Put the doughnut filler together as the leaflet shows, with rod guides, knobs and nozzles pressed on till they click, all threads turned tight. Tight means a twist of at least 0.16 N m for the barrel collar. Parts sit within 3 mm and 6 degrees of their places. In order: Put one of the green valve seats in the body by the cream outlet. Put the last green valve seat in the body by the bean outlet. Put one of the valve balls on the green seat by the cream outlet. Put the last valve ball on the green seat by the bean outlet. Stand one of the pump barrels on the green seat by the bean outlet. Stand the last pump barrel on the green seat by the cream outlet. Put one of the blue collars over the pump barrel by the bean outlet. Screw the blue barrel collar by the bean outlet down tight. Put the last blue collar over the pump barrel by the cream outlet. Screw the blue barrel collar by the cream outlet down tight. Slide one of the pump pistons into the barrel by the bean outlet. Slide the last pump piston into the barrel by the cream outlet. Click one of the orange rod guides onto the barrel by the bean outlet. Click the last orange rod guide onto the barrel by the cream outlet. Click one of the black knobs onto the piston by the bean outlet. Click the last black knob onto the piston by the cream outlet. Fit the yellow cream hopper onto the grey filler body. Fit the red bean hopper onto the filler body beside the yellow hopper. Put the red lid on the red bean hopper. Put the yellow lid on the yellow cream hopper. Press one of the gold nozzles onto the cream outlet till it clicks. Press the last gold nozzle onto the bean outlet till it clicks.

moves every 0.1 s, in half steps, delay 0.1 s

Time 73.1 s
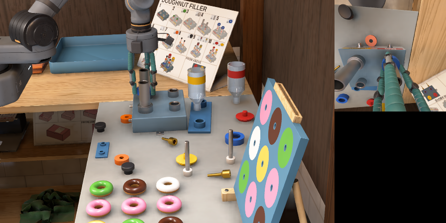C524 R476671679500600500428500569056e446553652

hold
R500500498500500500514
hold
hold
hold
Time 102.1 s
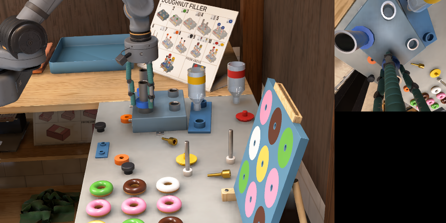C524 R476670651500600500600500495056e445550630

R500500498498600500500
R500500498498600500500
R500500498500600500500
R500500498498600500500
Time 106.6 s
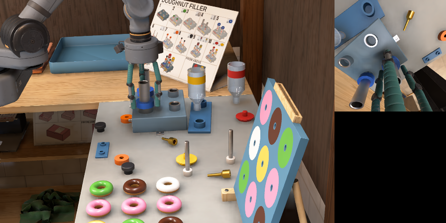C524 R476670651500600500524500403070e446550631

R500500500500394500500
R500500502500392500500
R500500500500392500500
R500500500500394500500
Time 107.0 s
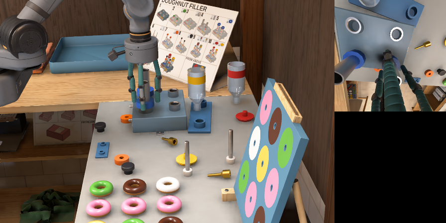C524 R476670651500600500587499451070e445550630

R500500500500394502500
R500500500500394502500
R500502500500394500500
R500500500500392500500
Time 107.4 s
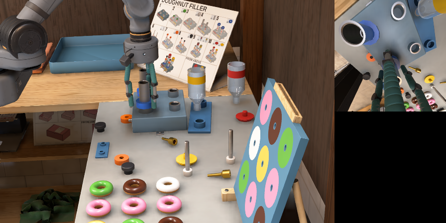C524 R476670651500600500595500530070e445550630

R500500500500394500500
R500500500500394500500
R500500500500392500500
R500500500500394500500
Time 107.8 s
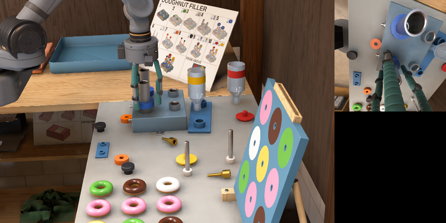C524 R476670651500600500542500591070e445551630

R500500500500418500500
R500500500500460500500
hold
hold
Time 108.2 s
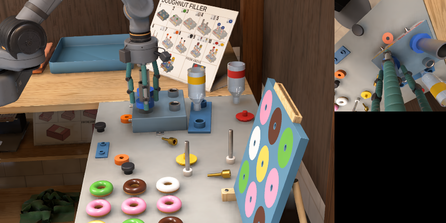C524 R476670651500600500485500599070e445551630

R500500500500502500481
hold
hold
hold
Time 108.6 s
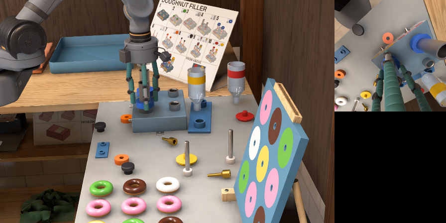C524 R476670651500600500486500599063e445551630

hold
hold
R500500498500508502494
R500500498500546500500
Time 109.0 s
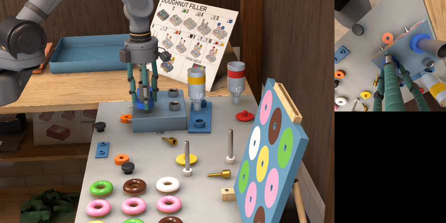C524 R477670651500600500486500599056e445551630

R500500500500586500500e498502498
R500500500500604500500
R498500500500606500500
R500500500500608500500
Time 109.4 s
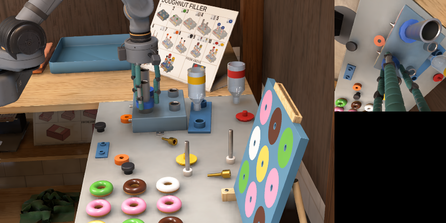C524 R477670651500600500539500592056e445551630

R500500500500608500500
R500500500500608500500
R500500500500606500500
R500500500500606500500
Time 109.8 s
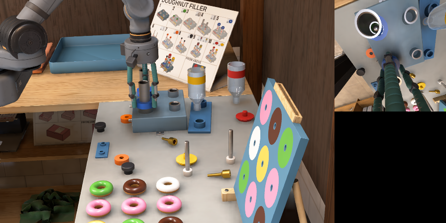C524 R477670651500600500594500533056e445550630

R500500500500608500500
R500500500500608500500
R500500500500606500500e500504498
R500500500500606500500
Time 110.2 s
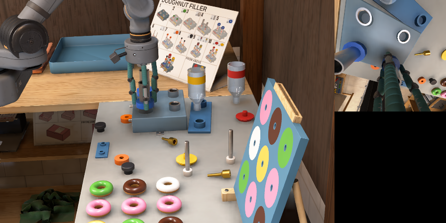C524 R476670651500600500589500454056e446550631

R500500500500608500500
R500500500500608500500
R500500500500606500500
R500500500500606500500
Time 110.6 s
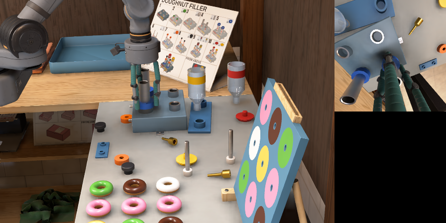C524 R476670651500600500526500403056e446550631

R500500500498608500500
R500500500498608500500
R500500500500608500500
R500500498500606500500
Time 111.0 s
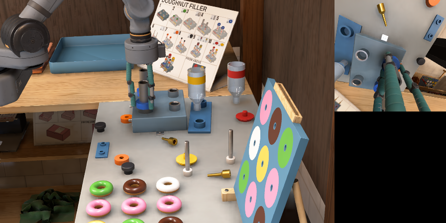C524 R476671651500600500447500415056e446550631

R500500498498606500500
R500500498500608500500
R500500498500608500500e500502498
R500500498498606500500
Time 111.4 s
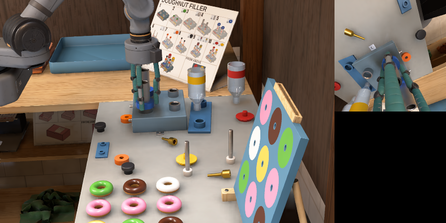C524 R476671651500600500402500481056e447549632

R500500498500608500500
R500500498500606500500
R500500498498600500500
R500500498500562500500
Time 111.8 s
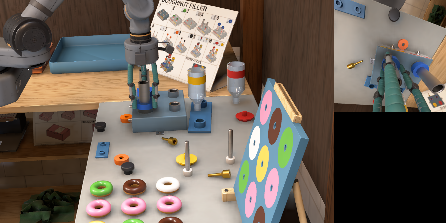C524 R476671651500600500419500559056e447549632

R500500498500520500500
hold
hold
R500500498500500500514
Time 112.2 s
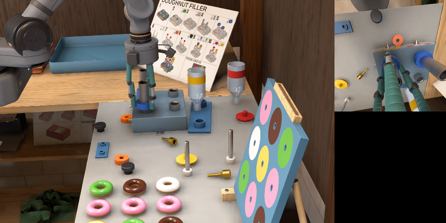C524 R477671651500600500438500579056e447549633

hold
hold
hold
hold
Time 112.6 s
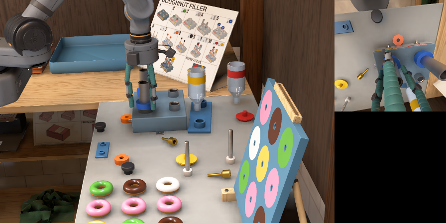C524 R477671651500600501439500579070e447549633

hold
R500500502500492500500
R500500502500454500500
R498500500500414500500
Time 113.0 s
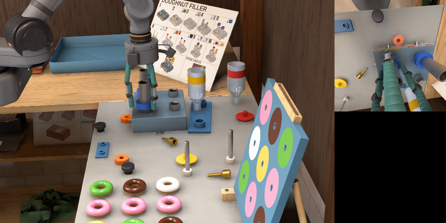C524 R477671651500600501433500574070e447549633

R500500498500394500500
R500500500500392500500
R500500500500392500500
R500500500500392500500
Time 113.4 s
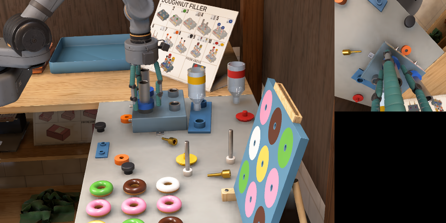C524 R476671651500600500400500505070e447549632

R500500500500392500500
R500500500500394500500
R500500500500394500500
R500500500500394502500
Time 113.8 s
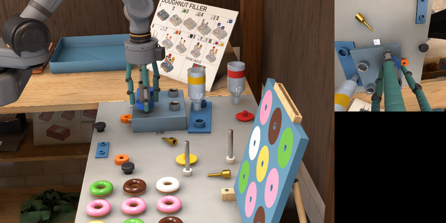C524 R476671651500600500429500430070e447549632

R500500500500394502500e496508492
R502500500500392500500
R500500500502392500500
R500500500502394500500
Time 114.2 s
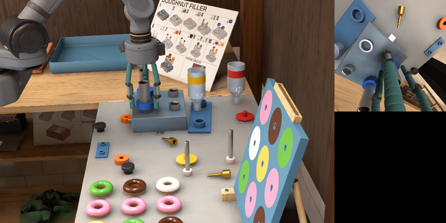C524 R476671651500600500504500400070e446551631

R500500500500394500500
R500500500500392500500
R500500500500394500500
R500500500500394500500
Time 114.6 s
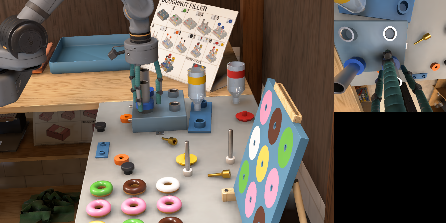C524 R476671651500600500576500435070e446551630

R500500500500394502500
R500500500500392502500
R500500500500392500500
R500500500500394500500
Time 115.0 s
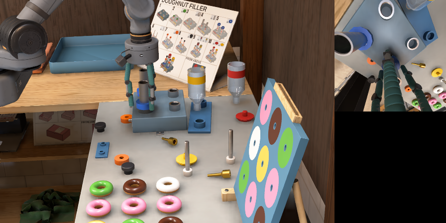C524 R476671651500600500599500511070e446551630

R500500500500394500500
R500500500500394500500
R500500500500394500500
R500500500500392500500
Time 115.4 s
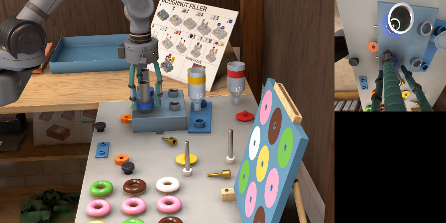C524 R476671651500600500560500580070e445551630

R500500500500392500500
R500500500500400500500
R500500500500438500500
hold
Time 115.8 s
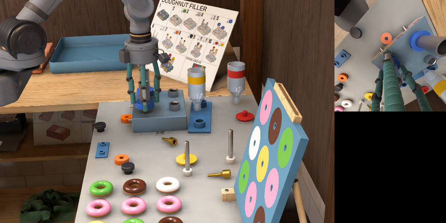C524 R476671651500600500488500599070e445551630

hold
hold
R500500500500500500481
hold
hold
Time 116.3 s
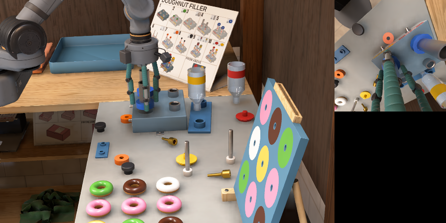C524 R476671651500600500485500599068e445551630

hold
hold
hold
hold
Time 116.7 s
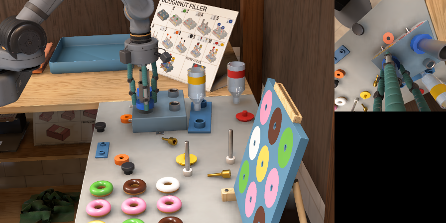C524 R476671651500600500485500599056e445551630

R500500500500500500505
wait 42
R500500500500526500500
R500500500500568500500
R500500500500598500500
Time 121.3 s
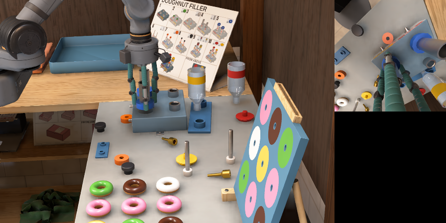C524 R476671651500600500493500600056e445551630

R500500500500606500500e500504498
R500500500500608500504
R500500500500608498500
R500500500498608500500
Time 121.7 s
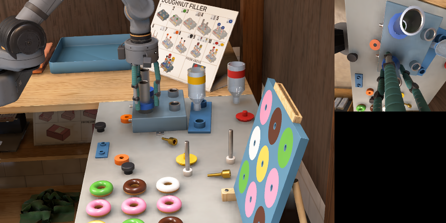C524 R476671651500600500565500576056e445551630

R500500500498606500500
R500500498498608500500
R500500498498608500500
R500500498498606500500
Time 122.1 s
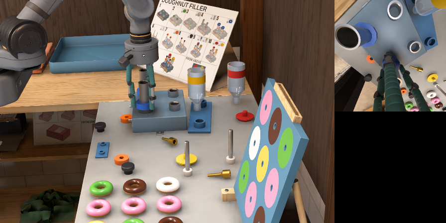C524 R476671651500600500600500504056e446551630

R500500498498608500500
R500500498498608500500
R500500498498608500500
R500500498498606500500e500506500
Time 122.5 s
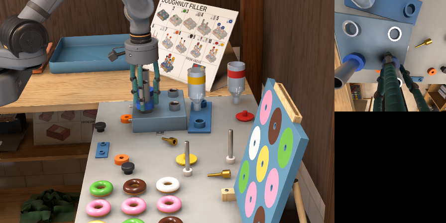C524 R476671651500600500571500429056e446550631

R500500498498606500500
R500500498500608500500
R500500498500608500500
R498500500500608500500
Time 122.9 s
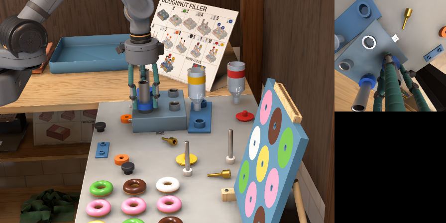C524 R477671651500600500496500400056e446551631

R498500500500606500500
R500500500500608500500
R500500500500608500500
R500500500500606500500
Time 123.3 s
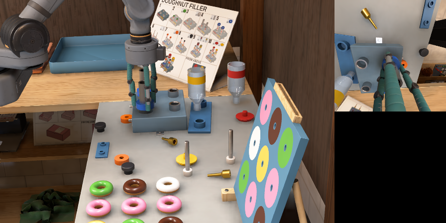C524 R477671651500600500424500435056e447550631

R500500500500606500500
R500500500500608500500
R500500500500608500500
R500500500500608500500
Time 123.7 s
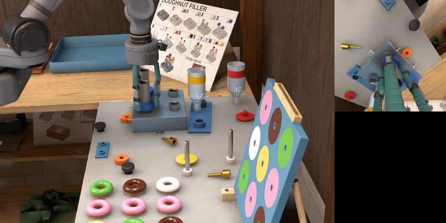C524 R476671651500600500401500511056e447550632

R500500500500606500500
R500500500500582500500
R500500500500540500500
hold
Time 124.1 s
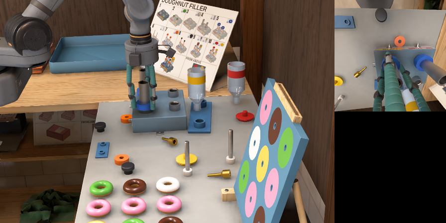C524 R476671651500600500435500576056e448549633

hold
R500500500500498500514
hold
hold
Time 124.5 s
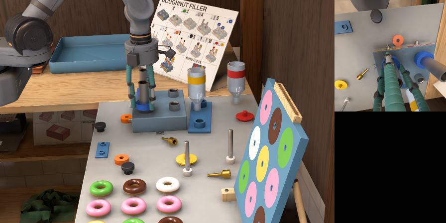C524 R476671651500600500438500579056e448549633

hold
hold
hold
R500500500500494500500
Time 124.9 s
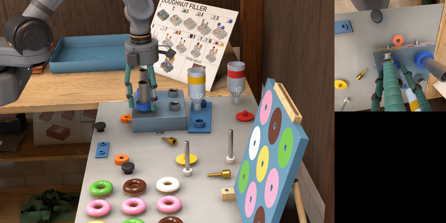C524 R476671651500600500438500578070e448549633

R500500500500456500500
R500500500500414500500e496506494
R500500500500394500500
R500500500500392500500
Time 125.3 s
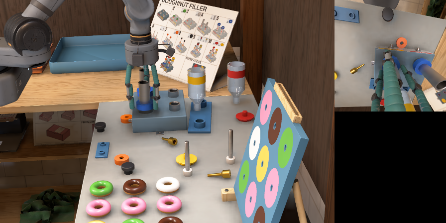C524 R476671651500600500416500554070e447549633

R500500500500392500500
R500500500500392500500
R500500500500394500500
R500500500500394500500
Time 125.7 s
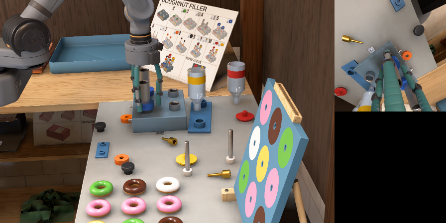C524 R476671651500600500404500474070e447550632

R500500500500394502500
R500500500500394502500
R500500500502392500500
R500500500502392500500
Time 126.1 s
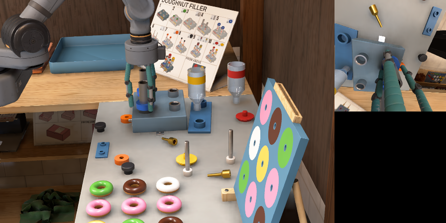C524 R476671651500600499453499412070e447550632

R500500498500394500500
R500500500500394500500
R500500502500392500500
R500500500500394502500
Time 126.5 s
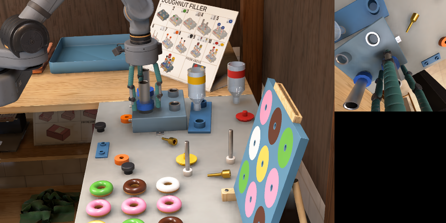C524 R476671651500600500533500406070e446550631

R500500500500392502500
R502500500500392500500
R500500500500394500500e494504494
R500500500500394500500
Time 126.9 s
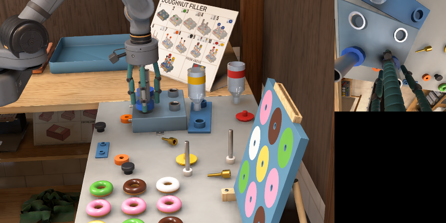C524 R477671651500600500592500461070e446551631

R500500498500392500500
R500500500500394500500
R500500502500394500500
R500500500500394500500
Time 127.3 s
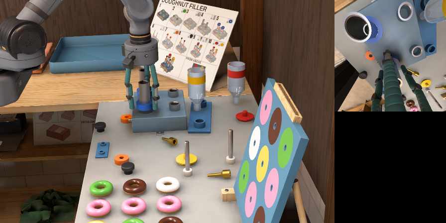C524 R476671651500600500591500541070e445551630

R500500500500394500500
R500500500500392502500
R500500500500392502500
R500500500500400500500
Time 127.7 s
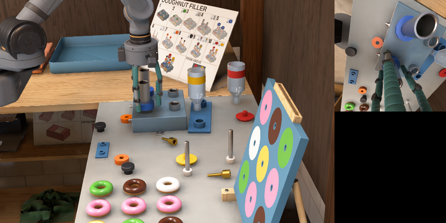C524 R476671651500600500532500595070e446552630

R500500500500438500500
hold
hold
hold
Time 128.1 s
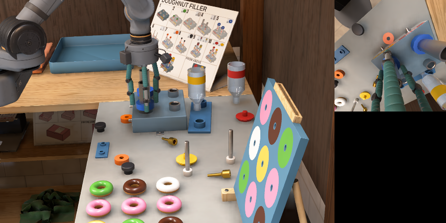C524 R476671651500600500484500599070e446552630

R500500500500500500481
hold
hold
hold
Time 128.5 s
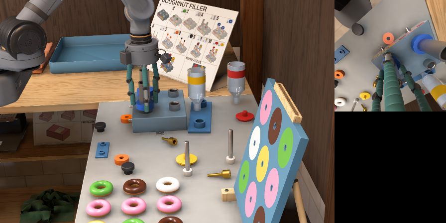C524 R476671651500600500484500599063e446552630

hold
hold
hold
R500500500500500500494
R500500500500526500500
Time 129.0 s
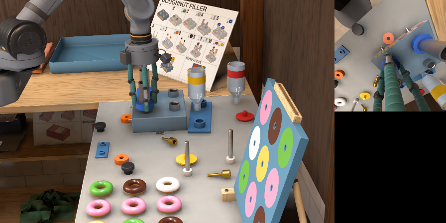C524 R476671651500600500485500599056e446552630

R500500500500570500500
R500500500500598500500
R500500500500606498500
R500500500500608498500e496500498
